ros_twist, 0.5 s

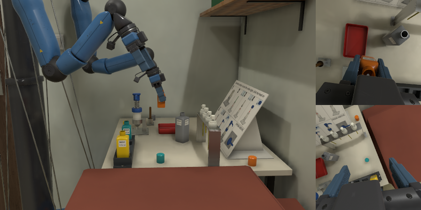R 540 -176 380, 50 5 -87, 9 -100 0, 94. L 507 193 191, 34 8 -94, 22 -98 0, 40. Base. Camera 829 -1162 466, -24 95 -22, 97 25 -1

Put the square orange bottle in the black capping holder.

right_twist: {linear: {x: 0.000, y: 0.000, z: 0.000}, angular: {x: 0.00, y: 0.00, z: 0.00}}
right_gripper: {position: 0.094}
left_twist: {linear: {x: -0.042, y: -0.164, z: -0.015}, angular: {x: 0.00, y: 0.00, z: -0.74}}
left_gripper: {position: 0.035}
cmd_vel: {linear: {x: 0.000, y: 0.000}, angular: {z: 0.000}}
